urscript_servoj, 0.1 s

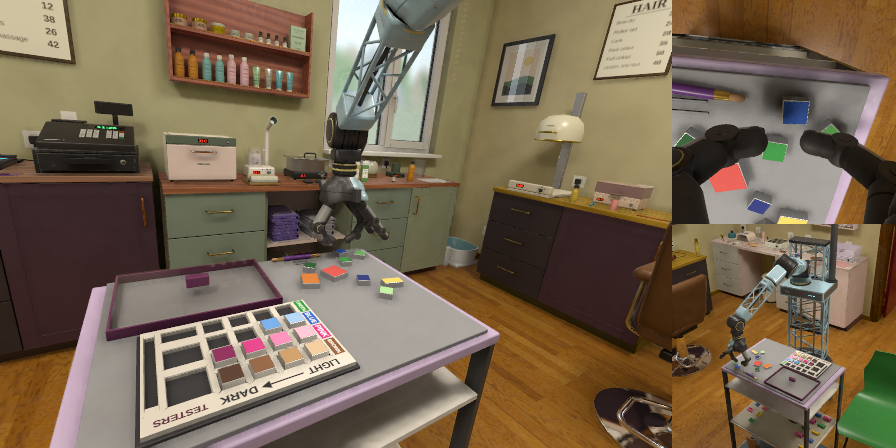R joints -18 65 -34 72 37 55 74, 882 -17 51, -2 -2 -100, -10 -99 2, 28, tips 0 -27 158, 30 124 157, 0 24 160, -30 125 157. Torso joints 547. Base. Camera 301 490 329, 73 -62 -28, -62 -78 8
servoj([-0.3073, 1.1327, -0.5944, 1.2493, 0.6382, 0.9664, 1.2868])
rq_move(209)
set_thumb([0.000, -0.027, 0.158])
set_index([0.030, 0.124, 0.157])
set_middle([0.000, 0.024, 0.160])
set_ring([-0.030, 0.125, 0.157])
set_torso([0.547])
set_base([0.000, 0.000, 0.0000])

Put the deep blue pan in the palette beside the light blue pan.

servoj([-0.2819, 1.1484, -0.5877, 1.2225, 0.6418, 0.9664, 1.2757])
set_base([0.000, 0.000, -0.0001])
